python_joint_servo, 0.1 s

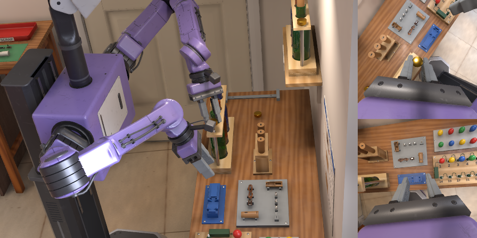R joints 142 52 56 131 74 77 41, 445 -146 196, 42 9 -91, 21 -98 0, 44. L joints -47 134 -114 126 93 65 -2, 420 53 207, 23 -37 -90, -85 -53 0, 25. Torso joints 637. Base. Camera 794 -1325 1288, -26 76 -60, 96 23 -13
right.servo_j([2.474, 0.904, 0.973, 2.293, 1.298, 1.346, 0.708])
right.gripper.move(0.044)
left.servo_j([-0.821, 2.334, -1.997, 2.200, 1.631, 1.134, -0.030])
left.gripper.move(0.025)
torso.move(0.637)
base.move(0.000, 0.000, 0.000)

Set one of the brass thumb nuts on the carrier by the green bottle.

left.servo_j([-0.831, 2.331, -2.007, 2.210, 1.615, 1.119, -0.017])
left.gripper.move(0.015)
